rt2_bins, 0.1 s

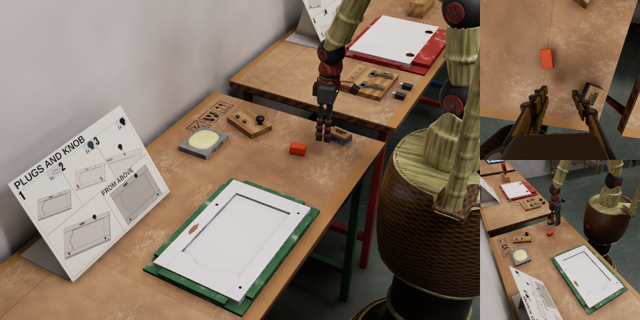R 457 -121 88, -1 0 -100, 25 -97 0, 54. Base. Camera -229 1390 1189, 45 -67 -60, -83 -55 -1

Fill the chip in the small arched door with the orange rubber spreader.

0 137 134 128 128 128 131 150 128 128 128
